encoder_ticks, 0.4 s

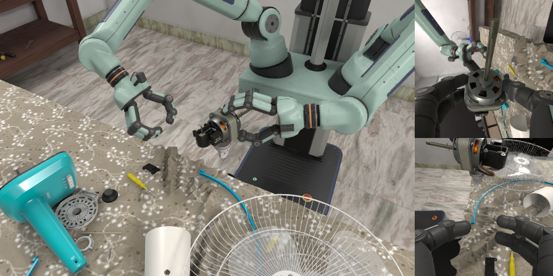R joints 29 41 13 73 -3 89 -48, 667 -289 180, 8 78 -63, 100 -10 0, 40, tips 0 -33 160, 15 30 160, -15 29 160. L joints -5 37 5 110 77 53 -161, 623 -100 242, 26 -94 -24, -6 23 -97, 61, tips 0 43 176, 15 -37 178, -15 -44 178. Torso joints 416. Camera 1224 128 777, -65 -33 -68, -45 90 -1
2378,2510,2193,2876,2017,3058,1502,40,0,-33,160,15,30,160,-15,29,160,1996,2472,2109,3305,2920,2656,211,61,0,43,176,15,-37,178,-15,-44,178,416

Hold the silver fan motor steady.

2295,2489,2127,2883,1929,2974,1597,35,0,-28,158,15,29,160,-15,27,160,1999,2471,2111,3307,2923,2660,200,46,0,11,167,15,-14,172,-15,-22,174,417
